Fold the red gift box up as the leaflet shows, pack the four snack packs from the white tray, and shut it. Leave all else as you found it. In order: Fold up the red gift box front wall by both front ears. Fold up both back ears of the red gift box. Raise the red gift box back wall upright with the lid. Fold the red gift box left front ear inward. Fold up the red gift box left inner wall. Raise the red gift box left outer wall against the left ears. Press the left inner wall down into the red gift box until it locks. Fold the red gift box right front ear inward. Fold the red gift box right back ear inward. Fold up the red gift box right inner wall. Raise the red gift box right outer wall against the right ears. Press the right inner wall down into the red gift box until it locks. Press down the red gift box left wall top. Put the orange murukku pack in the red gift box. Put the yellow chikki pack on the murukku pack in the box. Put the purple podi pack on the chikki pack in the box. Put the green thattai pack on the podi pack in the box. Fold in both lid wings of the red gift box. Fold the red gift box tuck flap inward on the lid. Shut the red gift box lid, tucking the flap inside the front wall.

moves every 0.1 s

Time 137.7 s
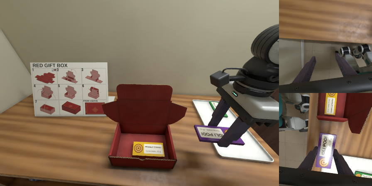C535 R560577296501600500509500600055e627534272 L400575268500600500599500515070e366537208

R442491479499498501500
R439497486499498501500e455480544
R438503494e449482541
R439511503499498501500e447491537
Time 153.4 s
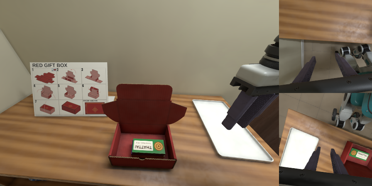C535 R570565297499600500401499485036e630531267 L400575268500600500599500515070e366537208

B477500489
B462501482
R501499498 B452501477
R501500499 B447501475
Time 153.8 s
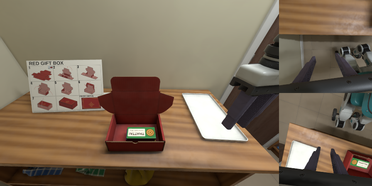C535 R570565297500600500401500485036e629531271 L400575268500600500599500515070e365537210

B448501475
B454501478
L500500501 B466501483
R499500502 B482500491
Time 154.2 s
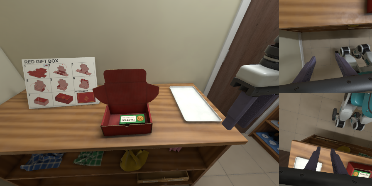C535 R570565297499600500401499485036e629532268 L400575268500600500599500515070e365538209

L499501502
hold
hold
hold
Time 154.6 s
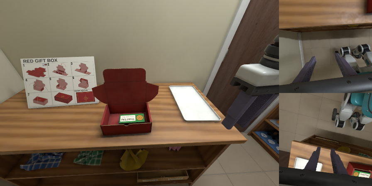C535 R570565297500600500401500485036e630531266 L400575268500600500599500515070e366537208

R500500499
hold
hold
R483499519500515500500 L513496520500490500466
R465499538500530500500e473480536 L525492540500479500500
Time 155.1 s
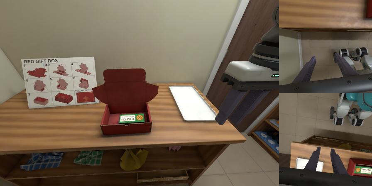C535 R564565303499600500400499501036e627530271 L403574274500600500597500525070e366535212

R459500547499535500500e466471536 L529492548499475500500
R460498545500536500500e464473532 L530492546500475500500
R460497544501536500500e461479531 L531491546501476500500
R460499545501536500500e458484530 L530491547501476499500
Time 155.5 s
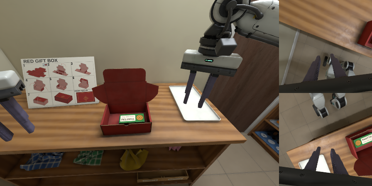C535 R547564322500600498415501552036e611519285 L416570295499600499581501559036e372520234

R462499547501536500500e456487527 L530491547501475499500
R464499548501536500500e455490524 L530491546501475500500
R469500552501536500500e452493522 L530491546501475500500
R475502554501535500500 L529491547501476500500
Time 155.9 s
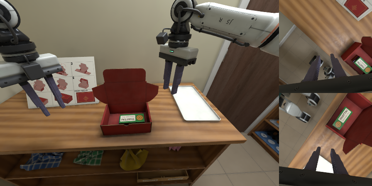C535 R532564343501600497454503589036e590515297 L429566315500600498554502584036e385511253

R481502549502532500500 L524494543501478500500
R485502544502528500500 L519495538501481500500
R488501537501523500500 L516496537501481500500
R494501521501512500500 L514499545501479500500
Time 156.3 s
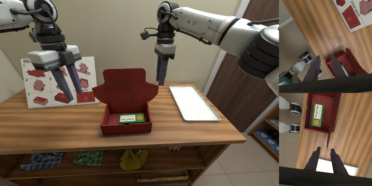C535 R525565360500600497491503600036e568515302 L438564332500600498526502597036e401508267

R499501507 L511501549501478500500
L509501541501481501500
R501499500501500500500 L506501533501485501500
R500499500 L503501530501487500500
